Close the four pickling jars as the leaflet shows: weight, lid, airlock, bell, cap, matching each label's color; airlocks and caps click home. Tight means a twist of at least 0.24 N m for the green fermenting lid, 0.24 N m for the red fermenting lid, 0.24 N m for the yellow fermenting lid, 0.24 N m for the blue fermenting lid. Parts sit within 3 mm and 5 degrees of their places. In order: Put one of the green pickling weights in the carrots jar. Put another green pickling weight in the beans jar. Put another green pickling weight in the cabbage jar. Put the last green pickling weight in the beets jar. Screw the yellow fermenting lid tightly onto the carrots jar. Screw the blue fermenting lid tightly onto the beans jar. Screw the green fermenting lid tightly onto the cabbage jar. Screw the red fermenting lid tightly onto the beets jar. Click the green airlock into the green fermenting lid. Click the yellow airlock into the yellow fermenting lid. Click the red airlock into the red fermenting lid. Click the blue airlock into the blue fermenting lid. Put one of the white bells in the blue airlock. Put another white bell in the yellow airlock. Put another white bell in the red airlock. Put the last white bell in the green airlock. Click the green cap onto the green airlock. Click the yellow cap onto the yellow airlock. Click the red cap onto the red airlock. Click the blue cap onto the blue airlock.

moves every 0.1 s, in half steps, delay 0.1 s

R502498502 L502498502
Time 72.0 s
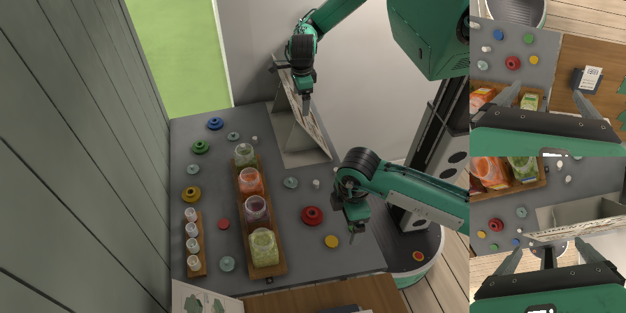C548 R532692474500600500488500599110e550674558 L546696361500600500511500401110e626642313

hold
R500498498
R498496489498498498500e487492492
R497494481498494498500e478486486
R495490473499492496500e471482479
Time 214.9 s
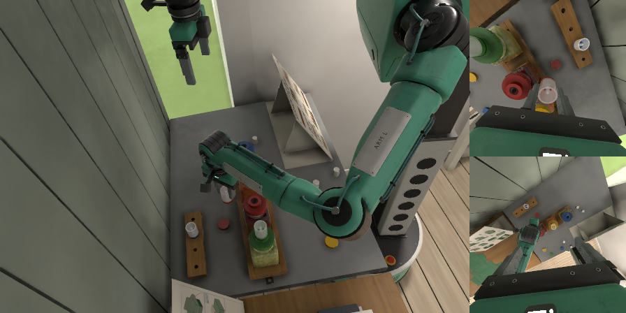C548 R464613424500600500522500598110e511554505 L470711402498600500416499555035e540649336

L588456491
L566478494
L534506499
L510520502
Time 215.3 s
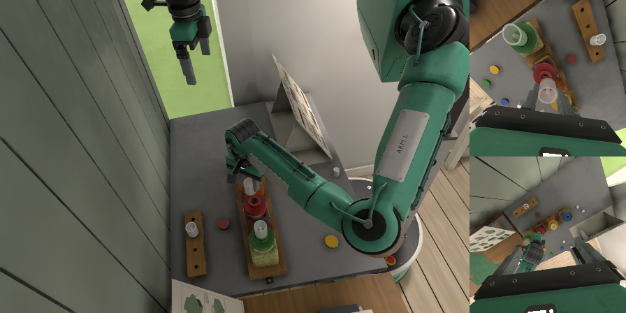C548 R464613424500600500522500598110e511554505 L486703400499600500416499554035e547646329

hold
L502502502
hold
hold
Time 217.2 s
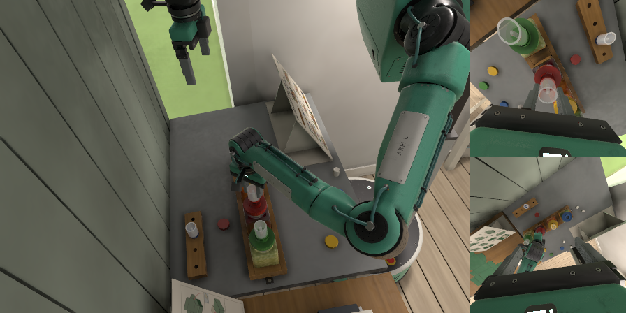C548 R464613424500600500522500598110e511554505 L486711399500600500416500554035e549648330

hold
hold
L502508502
L502518502
L502522502
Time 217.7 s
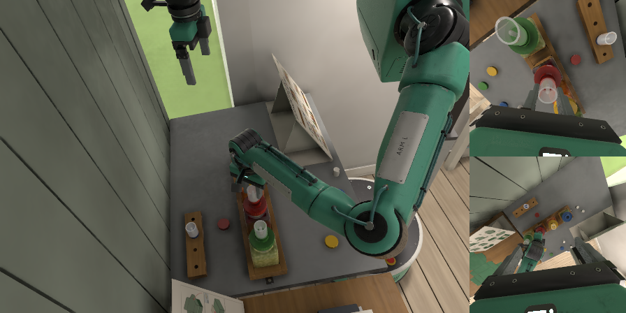C548 R464613424500600500522500598110e511554505 L486713399500600500416500554035e549649330

L502518502
L504516502
L504520502
hold
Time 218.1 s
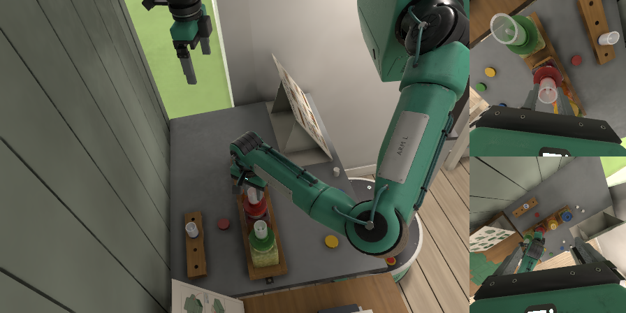C548 R464613424500600500522500598110e511554505 L486715399499600500416500554035e549649330

hold
L502510502
L502504502
L502498502
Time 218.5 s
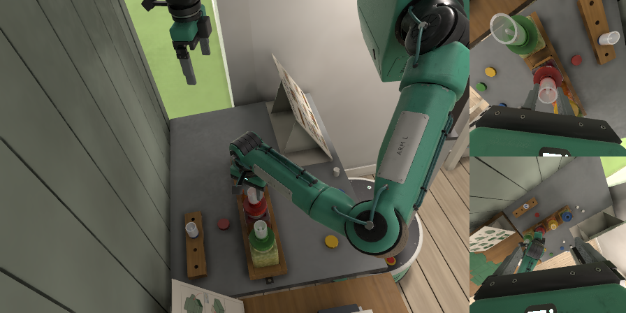C548 R464613424500600500522500598110e511555505 L486715399500600500416500554035e549649330

L502494502
hold
hold
L502494502500500500513
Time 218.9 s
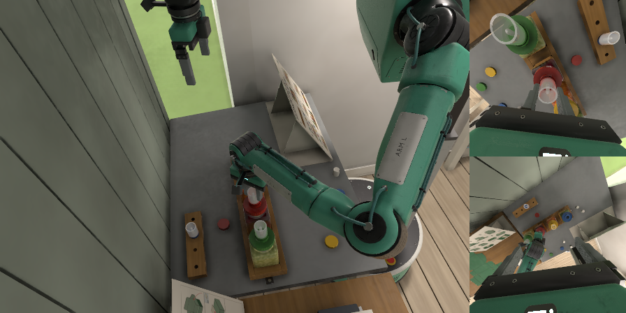C548 R464613424500600500522500598110e511554505 L486715399500600500416500554035e549649330

hold
hold
hold
L504486502
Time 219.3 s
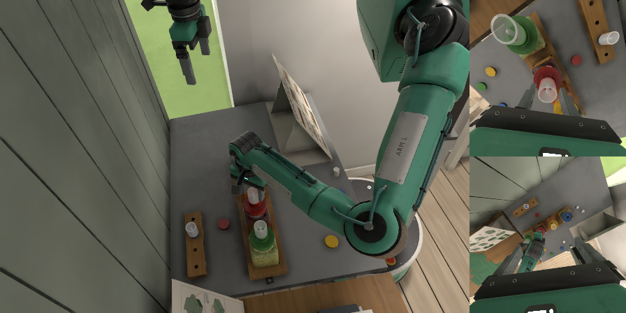C548 R464613424500600500522500598110e511554505 L486714399500600500416500554048e549649330

L504466502
L492444500
L474430499
L446452496
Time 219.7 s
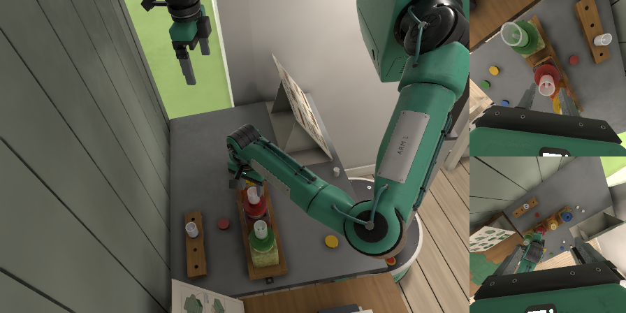C548 R464613424500600500522500598110e511554505 L484704398500600500416500554048e547646330

L416502492
L400542489
L400562489
L404570487
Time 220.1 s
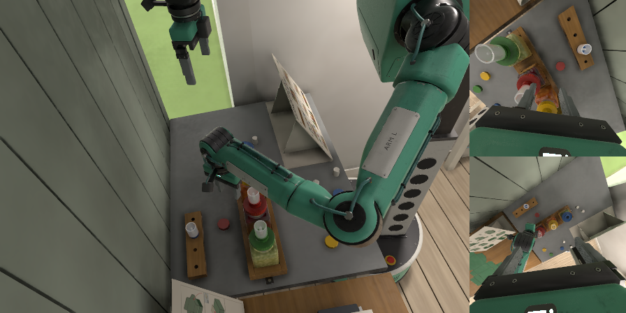C548 R463613424500600500522500598110e511554505 L463710396501600500416501554048e537649339

L406572487
L408572489
L406570489
L414566489
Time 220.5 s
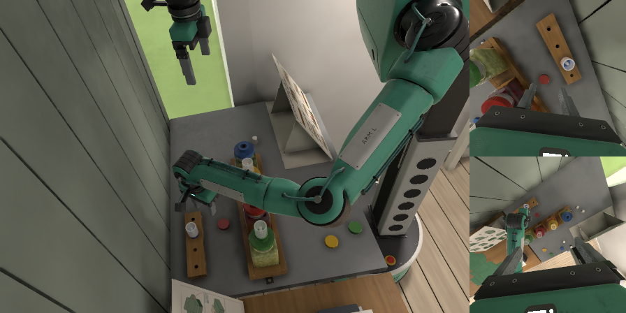C548 R464613424500600500522500598110e511554505 L442726393501600500416501554048e525653354

L426556492
L450546495
L478536497
L498524500
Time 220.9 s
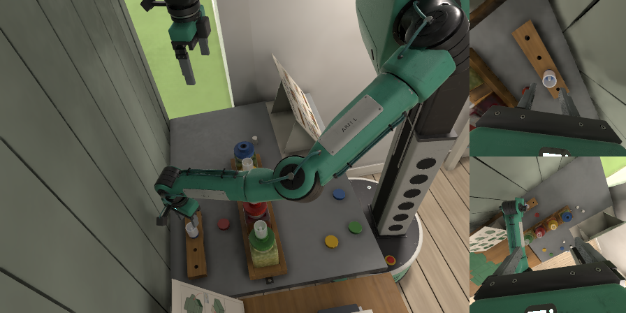C548 R463613424500600500522500598110e511554505 L430737392501600500416501554048e517654368

hold
hold
L502498502
hold
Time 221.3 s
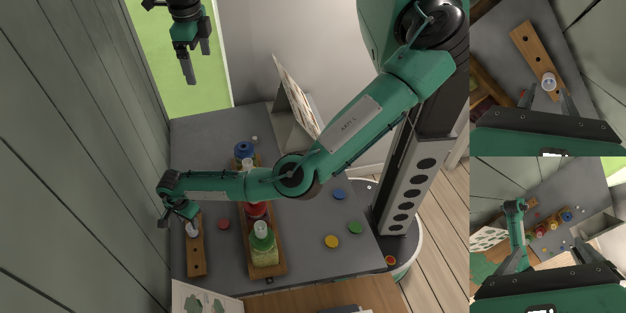C548 R464613424500600500522500598110e511554505 L430738392500600500416500554048e517655369

L500506504
L500524504
L502538504
L502542502
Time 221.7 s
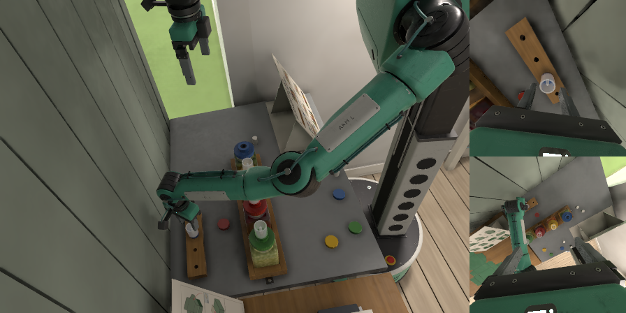C548 R464613424500600500522500598110e511554505 L430742392500600500416500554048e516655372

L502536502
L504524502
L506512502
hold
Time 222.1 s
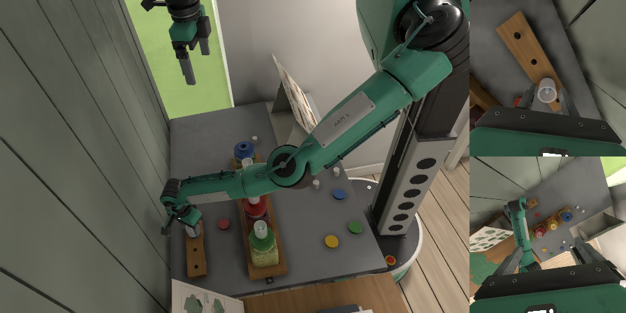C548 R464613424500600500522500598110e511554505 L430750392500600500416500554048e515657379

hold
L504496500
hold
L504496502500500500460
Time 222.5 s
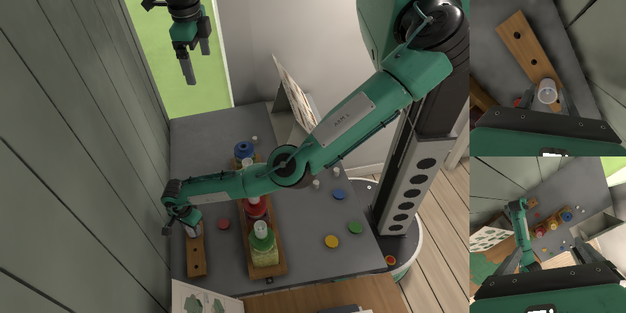C548 R464613424500600500522500598110e511554505 L430750392500600500416500554048e515658379

L504496502500500500460
L504496502500500502460
L504496502500500502490
L504484502500500500490
